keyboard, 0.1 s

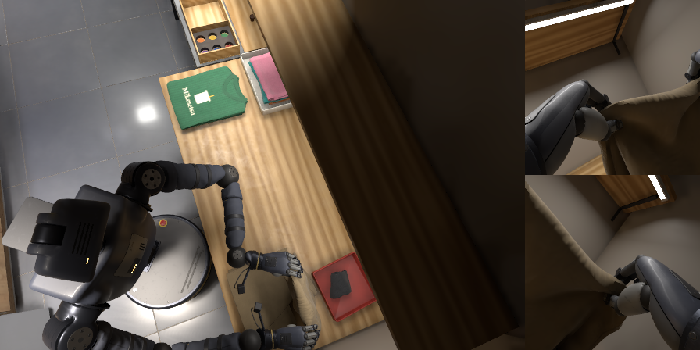R 257 1166 -167, 79 62 5, 61 -79 5, 3, tips 16 41 124, 22 59 127, 4 58 126, -12 51 122, -27 53 110. L 204 1136 10, 77 59 -24, -62 78 -5, 2, tips 17 -38 125, 20 -55 126, 4 -54 125, -12 -49 120, -27 -50 110. Base. Camera 2136, 7 95 32, 100 -7 0

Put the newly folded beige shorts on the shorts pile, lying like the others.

R> a2 f2 x3 L> a1 f2 s1 l1 x2
